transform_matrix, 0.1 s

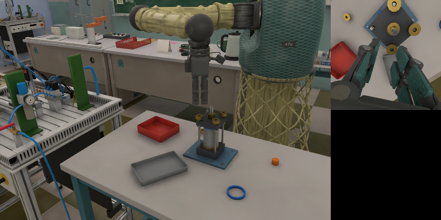R 716 -366 236, -1 0 -100, 99 13 -1, 30. Base. Camera 1600 -281 607, -88 -21 -43, -21 98 -5
matrix: -0.125 0.992 -0.012 0.716 0.992 0.125 0.003 -0.366 0.005 -0.012 -1.000 0.236; gripper: 0.030
base: 0.000 0.000 0.000

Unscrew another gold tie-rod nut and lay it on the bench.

matrix: 0.058 0.998 -0.006 0.730 0.998 -0.058 0.000 -0.366 -0.001 -0.006 -1.000 0.209
